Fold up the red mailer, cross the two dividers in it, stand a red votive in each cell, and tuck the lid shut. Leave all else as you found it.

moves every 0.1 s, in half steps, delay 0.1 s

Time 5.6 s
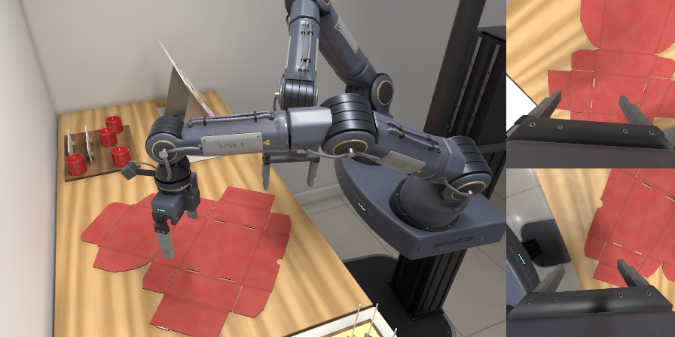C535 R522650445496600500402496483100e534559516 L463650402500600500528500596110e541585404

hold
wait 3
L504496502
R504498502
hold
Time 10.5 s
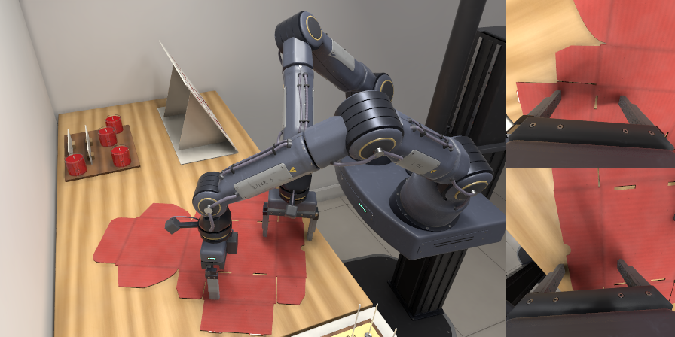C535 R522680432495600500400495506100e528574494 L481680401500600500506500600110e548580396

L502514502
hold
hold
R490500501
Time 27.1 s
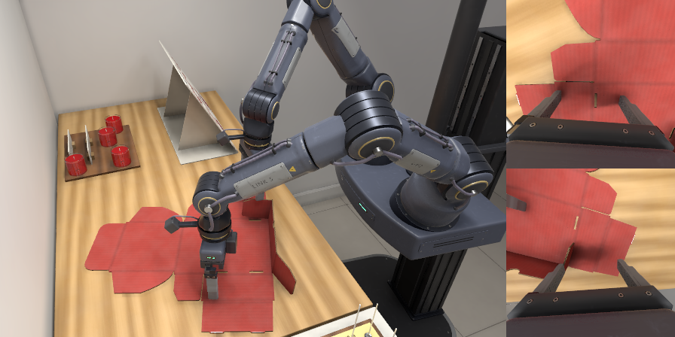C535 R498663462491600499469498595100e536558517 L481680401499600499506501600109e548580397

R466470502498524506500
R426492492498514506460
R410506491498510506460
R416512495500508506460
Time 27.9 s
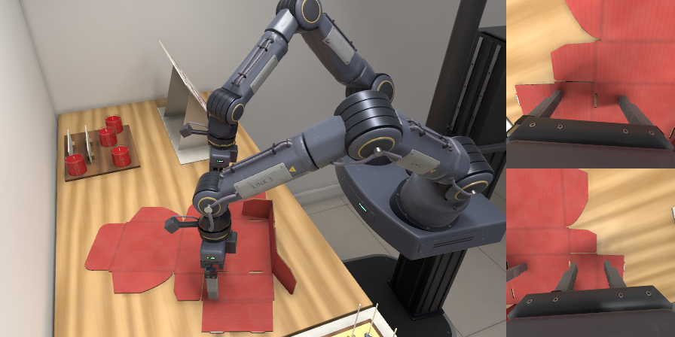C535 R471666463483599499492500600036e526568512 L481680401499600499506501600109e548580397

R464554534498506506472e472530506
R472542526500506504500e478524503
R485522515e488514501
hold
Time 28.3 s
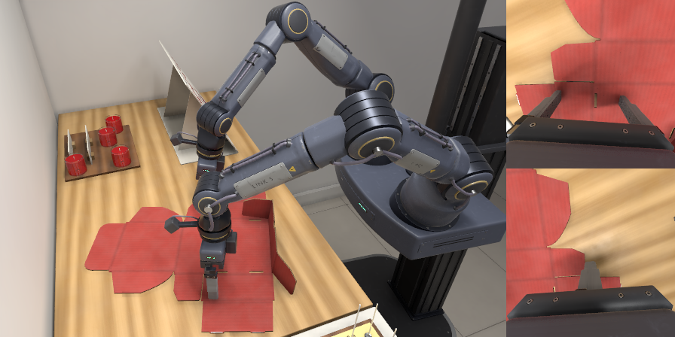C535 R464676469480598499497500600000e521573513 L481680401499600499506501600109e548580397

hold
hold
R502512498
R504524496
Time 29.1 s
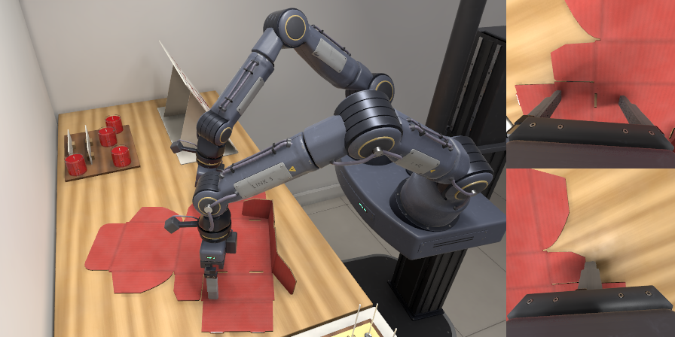C535 R464679468479598501499499600000e521574510 L481680401499600499506501600109e548580397

R503456478
R503458476
R503474480496498500500
R503490486
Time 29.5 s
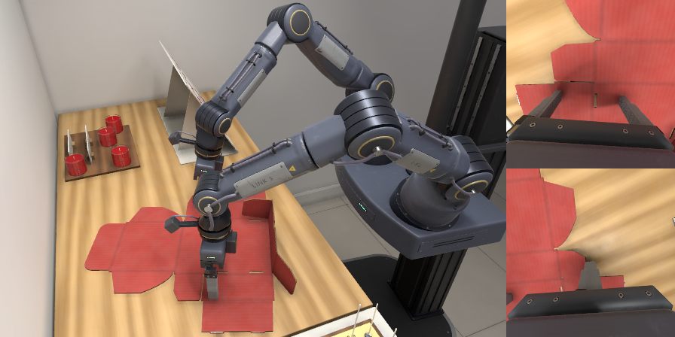C535 R464671465479598500498499600000e523571511 L481680401499600499506501600109e548580397

hold
hold
R503486478
R502472464
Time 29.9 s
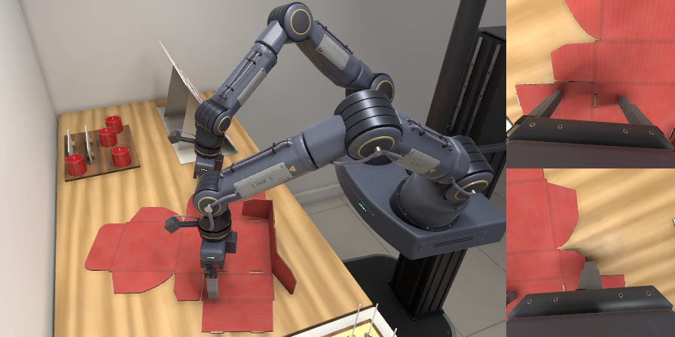C535 R464670464479598500498499600000e524571510 L481680401499600499506501600109e548580397

R503478452490500499500
R503496446482500499500
R502506438480500501500
R502502436482500501500
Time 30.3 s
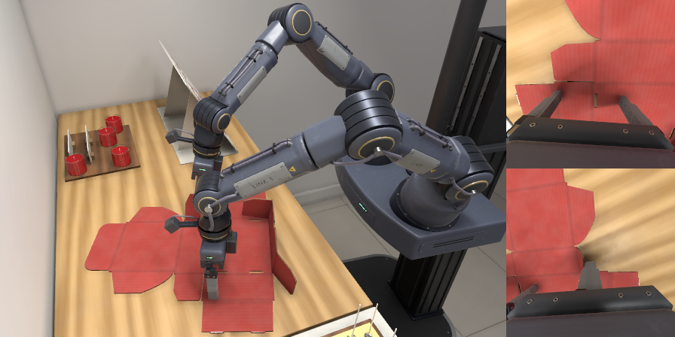C535 R464667453479597491498509600000e523572508 L481680401499600499506501600110e548580397

R503508442488498501500
R503520448496500500500
R503530458502500500500
R502538468508500500500
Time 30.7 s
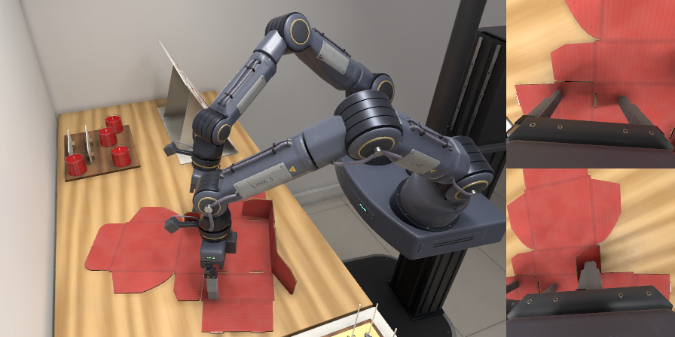C535 R464671441479597487498513599000e522577502 L481680401499600499506501600110e548580397

R501538476512500501500
R501528488512500501500
R500490506
R501450524502500500500 L508518500492500500478
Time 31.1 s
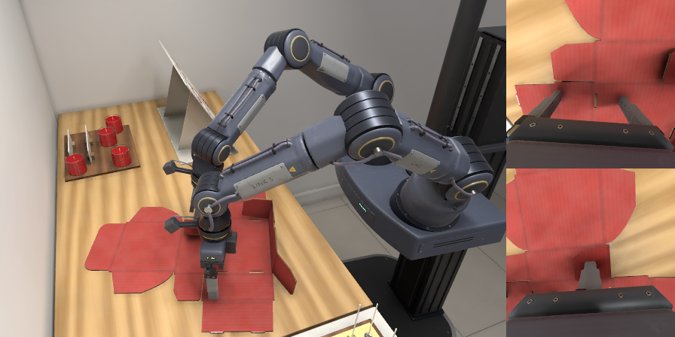C535 R464676438479598494498506600000e522581495 L481680401499600500506500600110e548580397

R500424538506500500500 L504496498492498504500
R505418542510500501522 L500474494494496508460
R524430539506500498500 L487464481495496512460
R544448533502500498540 L474470466499496512460
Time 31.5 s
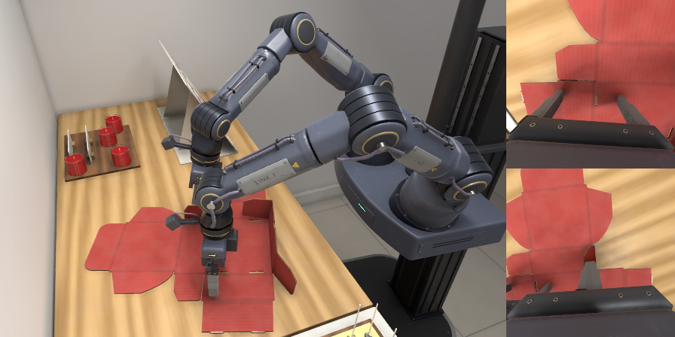C535 R466660447479598499498501600000e527571502 L479676399494600498504502600089e550577397

R553474521502500498540e520464529 L467486454501496512460
R555490513502500496540e517474521 L461494448501496512460
R558502509500500496540 L459498443501496512460
R562508506500500498540 L459500447501496514460
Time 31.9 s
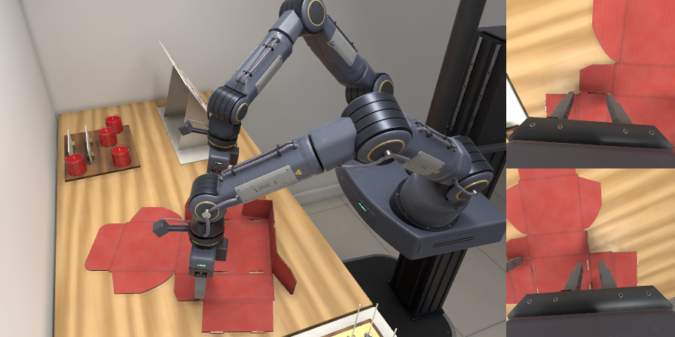C535 R478656450481598499498500600044e532563507 L471674388486599499500501600047e550581392

R558516503500500498540 L468510458501496512460
R546528503500500498540 L480518471502496508467
R530556502500500498528 L489514485
R516578501500500498523 L496504498500500502500
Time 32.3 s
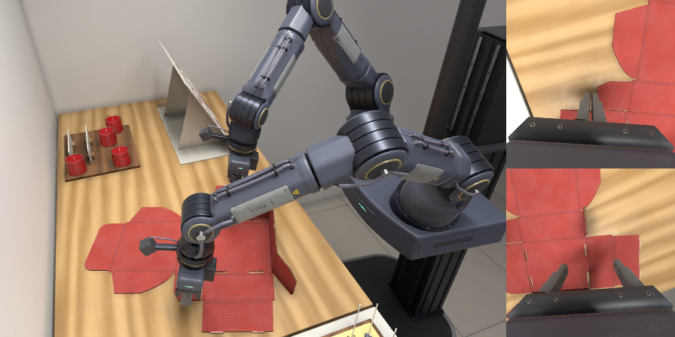C535 R488664450482598499498500600100e534562505 L466677380480598500498500600000e548586389

R506578502
R504566502
R502546502
R502528502
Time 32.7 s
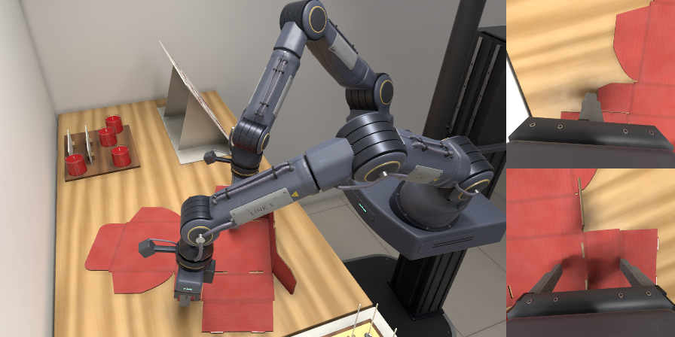C535 R489678450483598500498500600110e530568500 L465677380479598500498500600000e548586389

R500522502
R502522502
R502522502
hold
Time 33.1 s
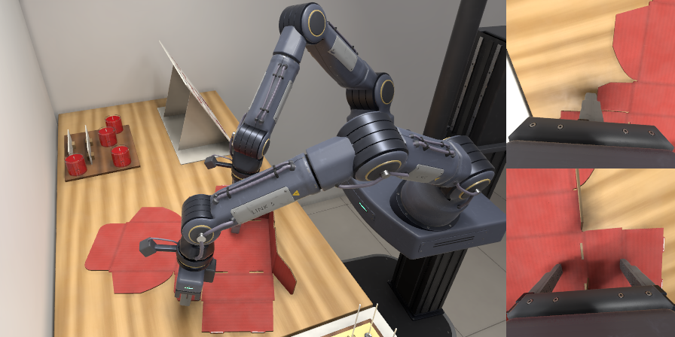C535 R489680450482598500498500600110e530568499 L466677381479598499498500600000e548586389

R502522502
hold
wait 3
L498498500
hold
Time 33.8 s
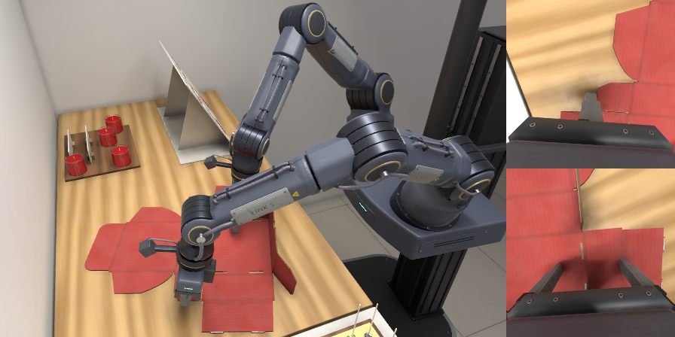C535 R489680450482598500498500600110e530569499 L465677381479598500498500600000e548587389

hold
hold
L502512500
L504524502
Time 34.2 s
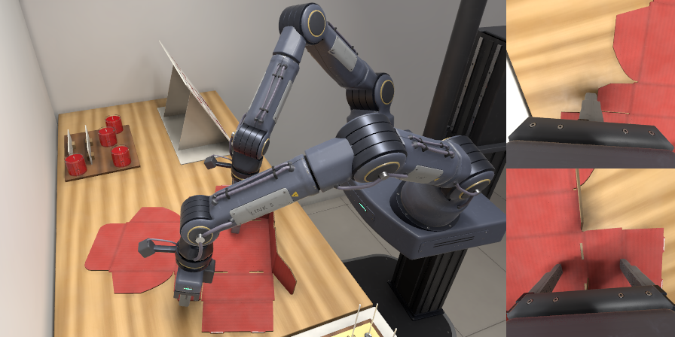C535 R489680450482598500498500600110e530569499 L465678380479598500498500600000e548587389

L503520512
L501502522
L501484522
L499468518
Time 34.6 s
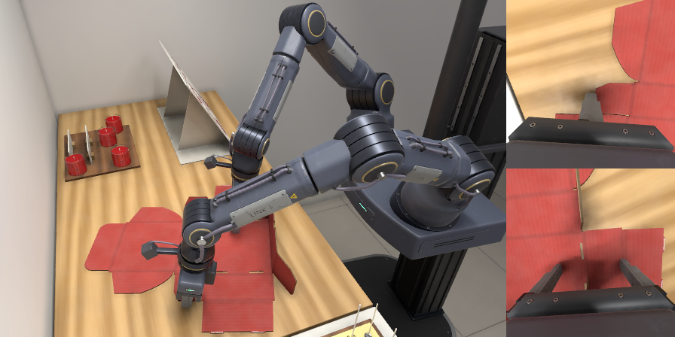C535 R489680450483598500498500600110e530569499 L466679382479598499498501600000e547587390

L501460522502500500500
L500460526
L501474522
hold
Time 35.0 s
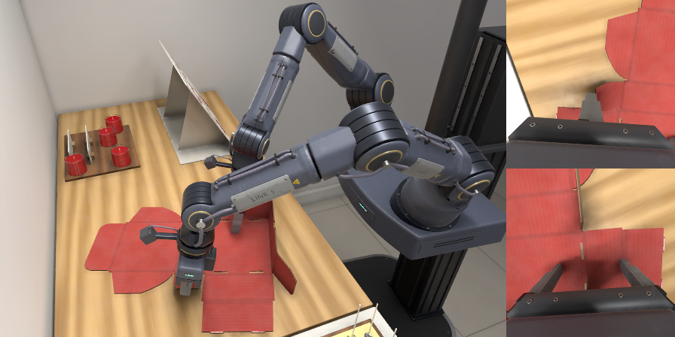C535 R489680450482598500498500600110e530569499 L466671385479598498498501600000e549582392

L499502512
hold
hold
L499488524
L500474538504500500500
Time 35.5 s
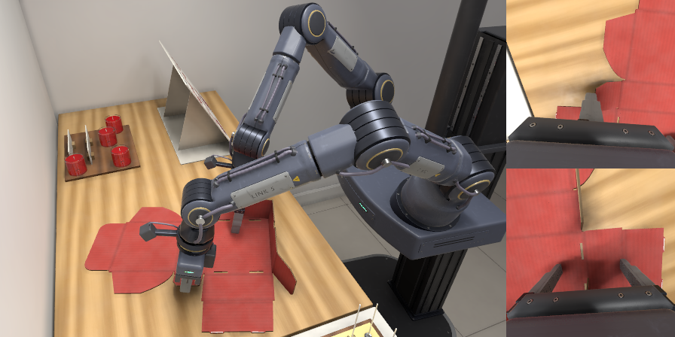C535 R489680450482598500498500600110e530569499 L466671385479598498498501600000e549582392

L499480552510500501500
L499496558518500499500
L498506564520502499500
L500504562518500501500
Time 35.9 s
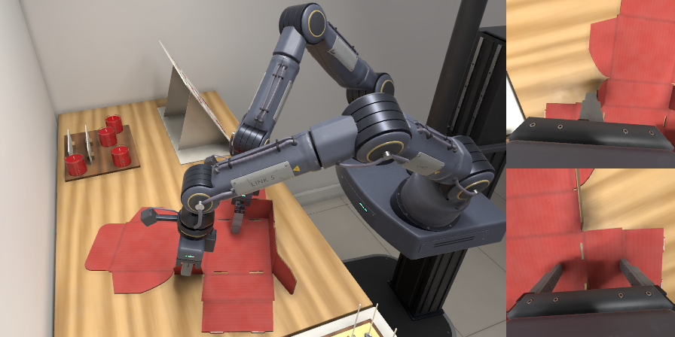C535 R489680450483598500498500600110e530569499 L465667395479598507498493600000e549581393

L502510560512500501500
L501518552e491506510
L499530546496500500500e485508517
L500538536492500500500
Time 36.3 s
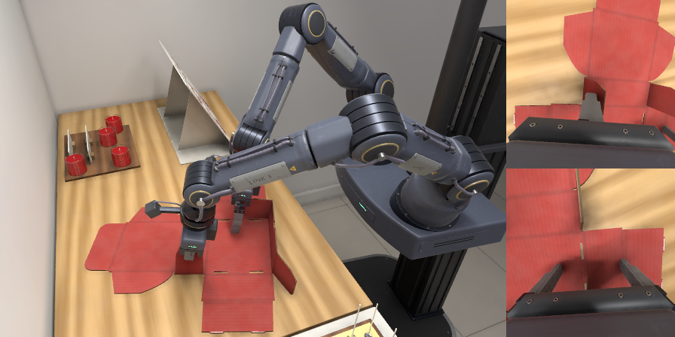C535 R489680450482598500498500600110e530569499 L465671407479597513498487599000e547581396

L501536524490500499500
L501528514488500499500
L500490496
R500518500498500502486 L501450478496500502500
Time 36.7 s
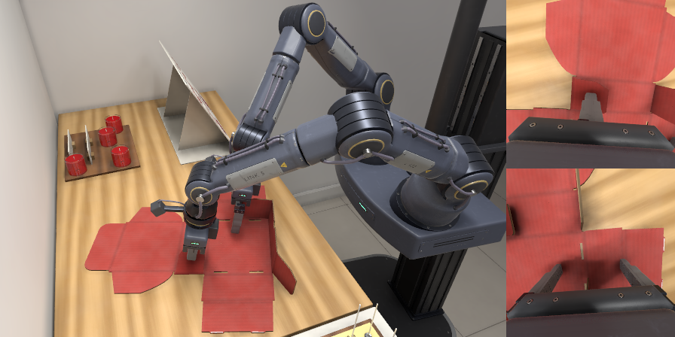C535 R489680450483598500498500600110e530569499 L465677412480598505498494600000e545581400

R490494499494500508500 L502424462494500502500
R476466499489500515464 L504420460490500499522
R454452495487502519500 L522428463492500498500
R440454494487502519466 L544446473496500498540
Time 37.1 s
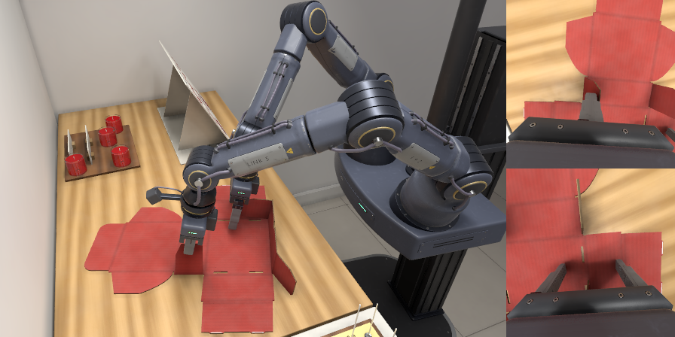C535 R485675450476597495498505600080e532565501 L465662404479598500498499600000e552574399

R426468496489500517500 L555470481500500498540
R420478497489500513480 L557490489500500498540
R414486499494500508500e463532514 L558502495500500498540
R410490499498500504490e453546511 L562508500500500496540
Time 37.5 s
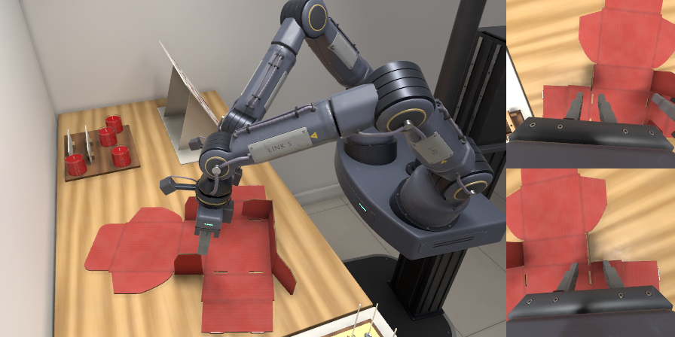C535 R468669449465593488498512599040e528568504 L477656400481598500498500600042e561566396

R420498499 L556516501500500496538
R434498500500500502470 L548528501500500498537
R464498502 L532554500
R490498501 L518576499500500498517
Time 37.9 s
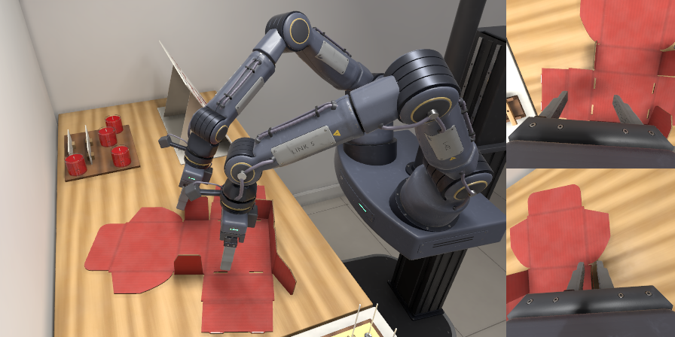C535 R451668448464593488498512599009e521576504 L488662400482598500498500600099e565563395

R500500500 L508580500
L504568502
L502546502
L502526502
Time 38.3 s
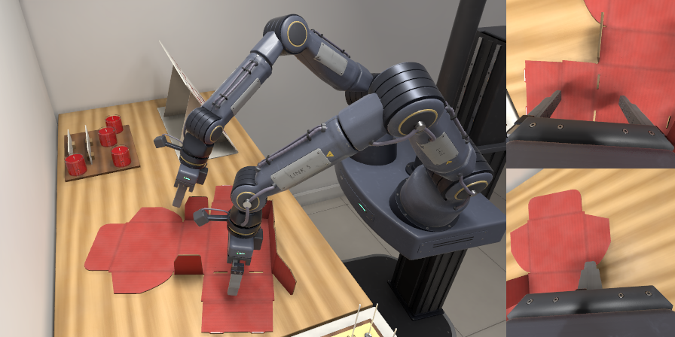C535 R451669448464593488498512599000e521576504 L490678400484599500498500600110e559569394

L502520500
L502520502
L502522502500500500500
hold
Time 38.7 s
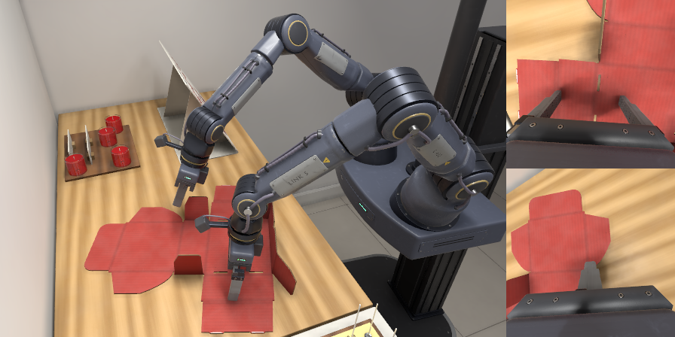C535 R451668448464592488498512599000e521576504 L490680400483598500498500600109e558570394

hold
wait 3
R500498500
hold
R500498500
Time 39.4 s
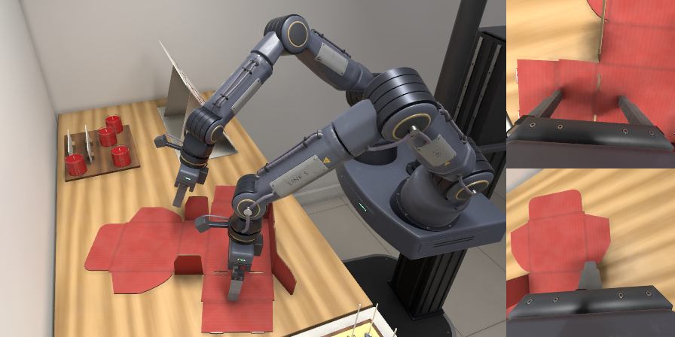C535 R451668448464592488498512599000e521577504 L490680400483599500498500600109e558570394

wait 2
R510500505 L502524502496500500500
R522498507500502498500 L502526502492500500500
R526488506 L502528500490500499500
R526478504 L502528500
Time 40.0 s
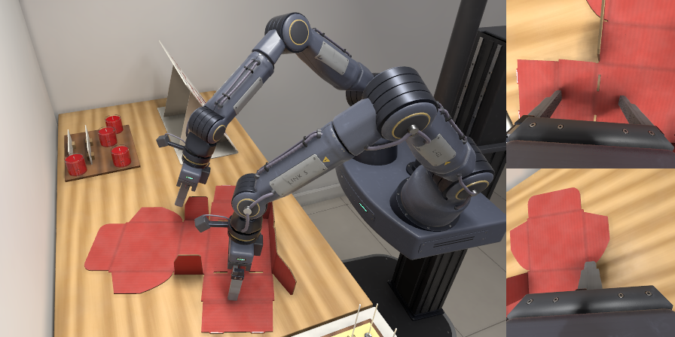C535 R454668449465593488498512599000e523574505 L489680400483599499498501600109e558570395

R534472502500500496500
R542474501500498492500
R548480499501498486500
R554488497501498482500
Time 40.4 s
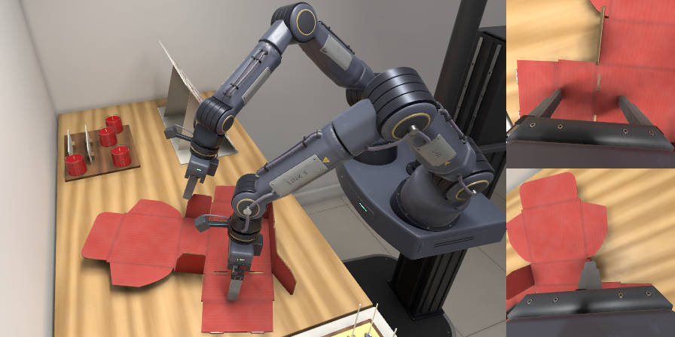C535 R460661449467593487498513599000e526569508 L489680400483599499499500600109e558570395

R558496497501498480500
R558504499501498482500
R556512501501498486500
R554518501
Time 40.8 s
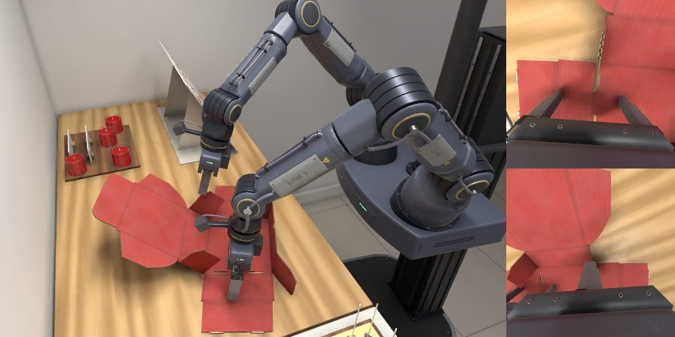C535 R471659449478597487499513599000e528566510 L489680400483598499499500600109e558570395

R548524501
R538528502 L502524500492498500500
R522528501 L500506502496500500500
R508528502 L498490506500500500460
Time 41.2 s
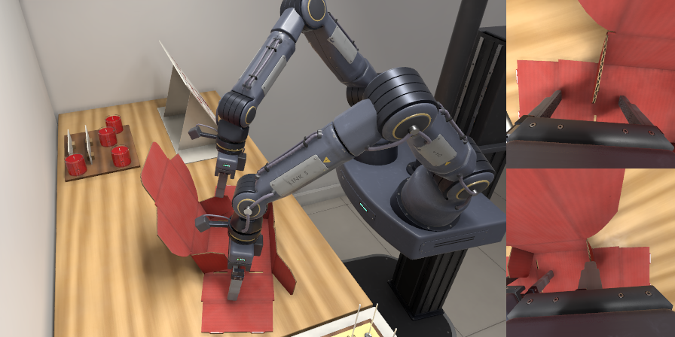C535 R481662449480597487498513599000e531563510 L489680400482598500499500600109e558570394

R500524504 L486486507500500504460
L476490505498500508460
L484500507
L496504508500500502460
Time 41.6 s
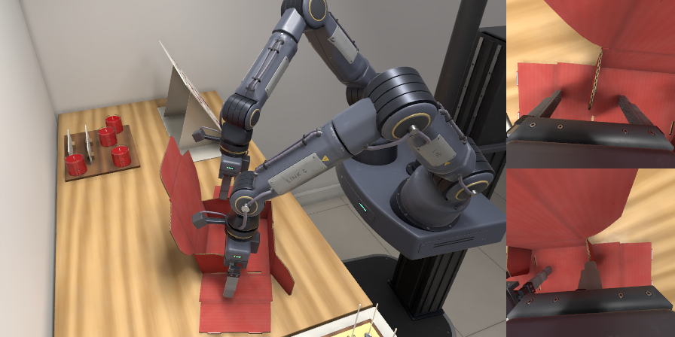C535 R481663449480597487498513599000e531563510 L486678401480598500499500600101e557570396

L500510504500500500460
L502514500500500500460
L500508500500500500460
hold
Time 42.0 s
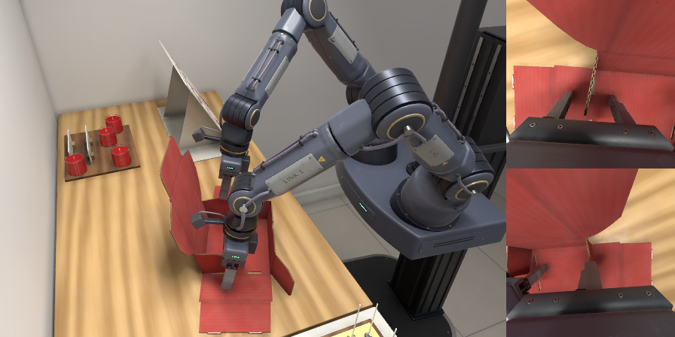C535 R481663449479597487498513599000e531563510 L486680402479598500499500600056e556571396

L502508500
hold
hold
hold
L498498498501498490500
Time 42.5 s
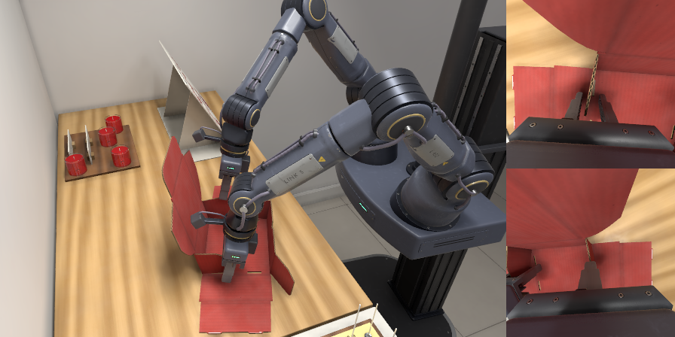C535 R481663449479597487498513599000e531563510 L486680402479598500499500600030e556571396

L496490496499498478492
L494486498500500474500
L496486504501500478470
L500492506501500486500
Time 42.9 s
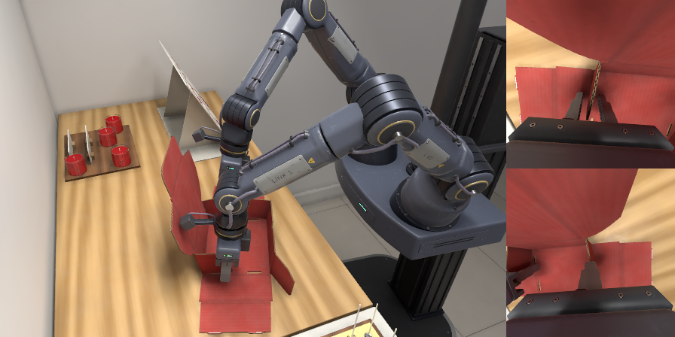C535 R481663449479597487498513599000e531563510 L485678401495600500498500600016e552575397

L502496504
L502498502
hold
hold
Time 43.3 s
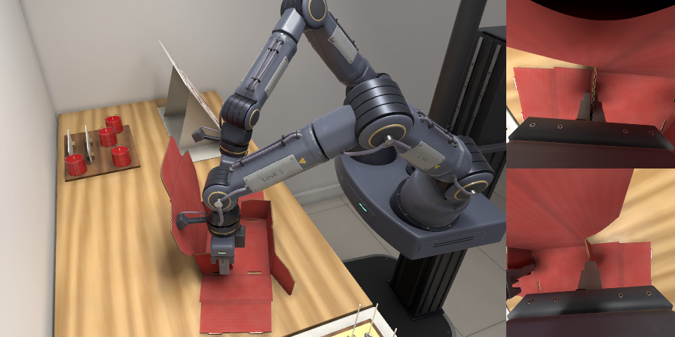C535 R481663449479597487498513599000e531563510 L485677402498600500498500600002e551575397

R500502504 L502500502500500504500
R502484508 L502502502500500508500
R502468526502500496500 L502506502499500514500
R509468551504500492500 L504508500501500522500
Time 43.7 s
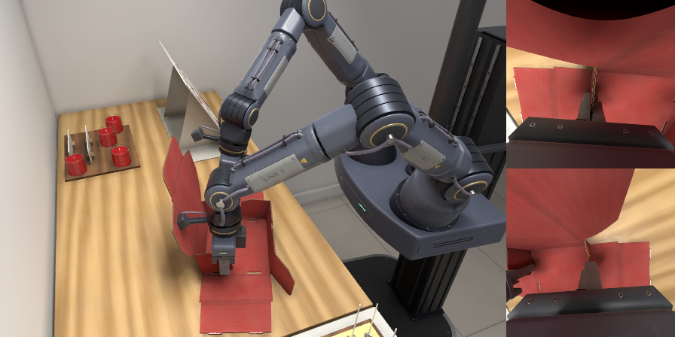C535 R481661450480597488498512599000e532562512 L485678402495600500498500600002e553574397

R516496575507498488500 L504512500501500522500
R521526587509498487500 L502516500499500518500
R522540594509498487500e489504545 L502518502499500510500
R524542594509498487500 L504520500
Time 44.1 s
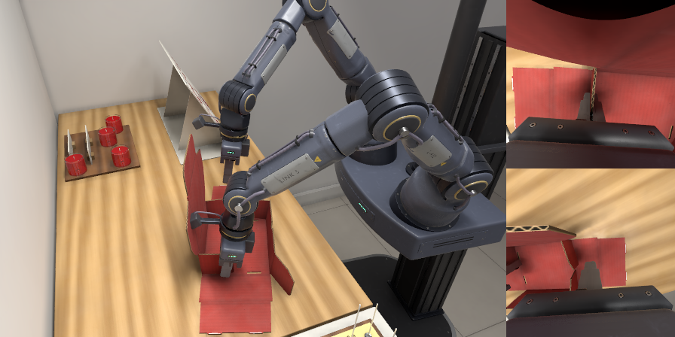C535 R484662467489599493498507600000e532560522 L485680402479598500498500600002e556571396

R523540592509500487500 L504522500
R521542587507500486500
R515546559505500490500
R510548533504500494500
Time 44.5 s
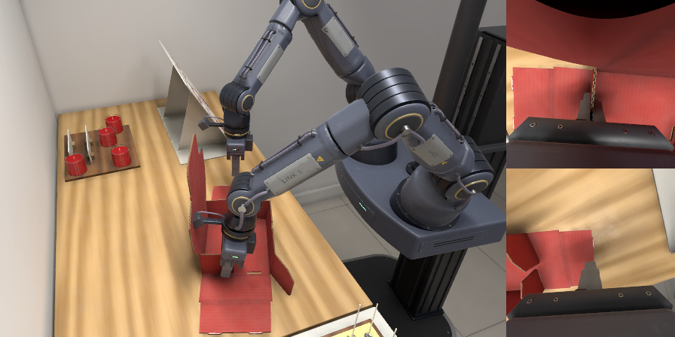C535 R488671486499600498498502600000e530562530 L485680402479598500498500600002e556571396

R505530510
R502510502
hold
hold
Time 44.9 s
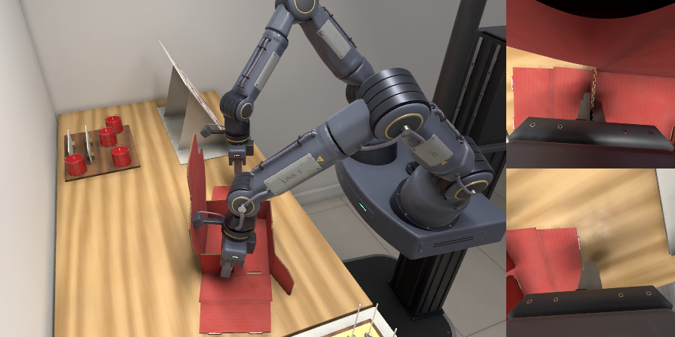C535 R489677489500600500498500600000e528563529 L485680402479598500498500600002e556571396

R488488469499498510500
R476478438499498520500
R473474422501498524500
R473474418501500524500
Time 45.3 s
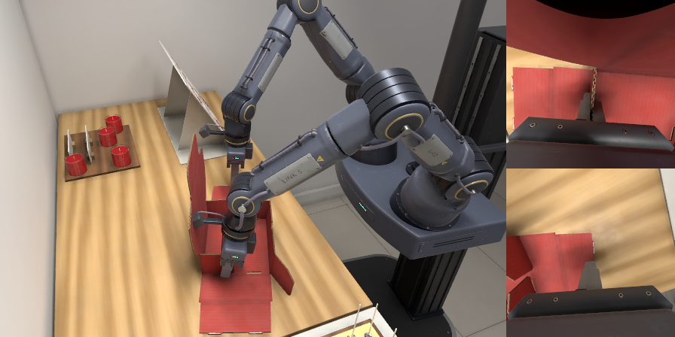C535 R485673478488599500497500600000e530562521 L485680402479598499498500600002e556571396

R479478413499500518500
R489486411499500510500
R497492410
R501496410
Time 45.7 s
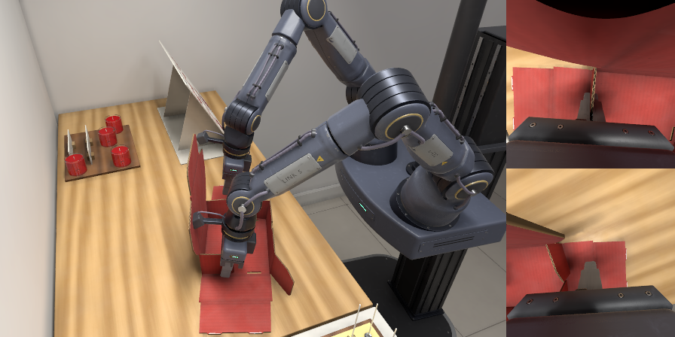C535 R482670458480598499497500600000e531564507 L485680402479598499498500600002e556571396

R502498426e493524457
R504498440
R500498468
R500498494
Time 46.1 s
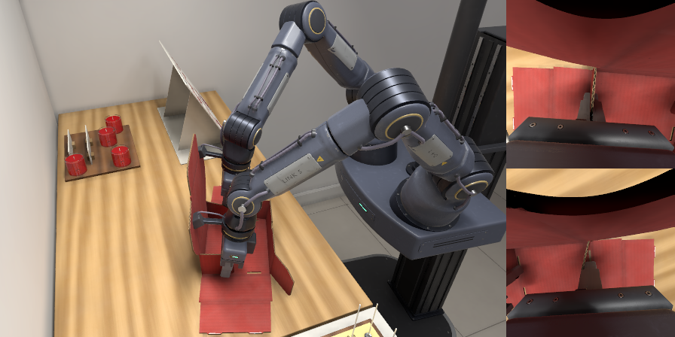C535 R482670445480598500497500600000e530568500 L485680402479598500498500600002e556571396

R500500538
R499500576
R501498590
R504500594500500498500
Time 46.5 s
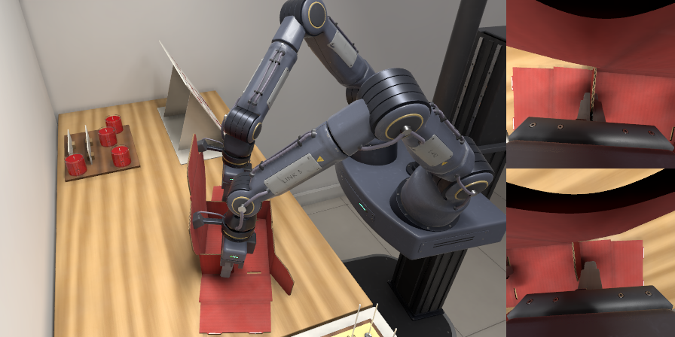C535 R482670458480598499497500600000e531564508 L485680402479598500498500600002e556571396

R510506593501500488500
R519508591501500480500
R525508590501500476500
R525510584501500476500
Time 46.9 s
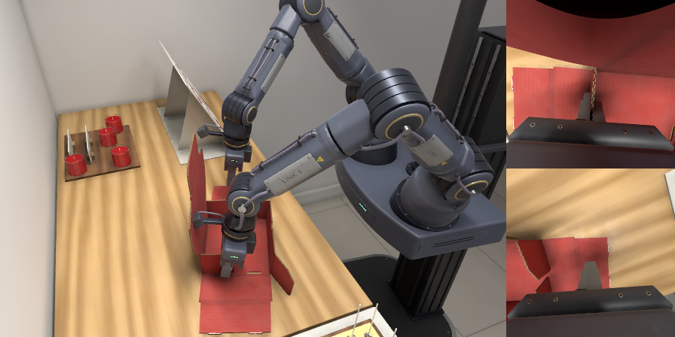C535 R486671479492600500497500600000e530562523 L485680402479598500498500600002e556571396

R516524563501500484500
R510534539500500492500
R505522516500500496500
hold
